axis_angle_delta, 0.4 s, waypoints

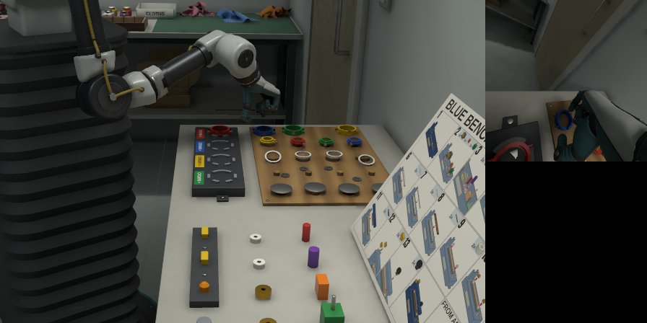R 418 -246 36, 0 1 -100, 95 33 1, 30, tips 16 16 107, 16 78 107, 6 43 73, -10 41 62, -22 40 57. Base. Camera -411 -1452 551, 50 77 -39, 84 -54 2

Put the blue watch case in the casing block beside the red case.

position: 2.5 -0.5 -1.6; rotation: -0.23 -0.28 -0.93 0.8; gripper: 3.0; thumb: 0.0 0.0 0.0; index: -0.1 0.0 0.0; middle: 0.0 0.0 0.1; ring: 0.0 0.0 0.3; little: 0.1 0.0 0.2
base: 0.0 0.0 0.0
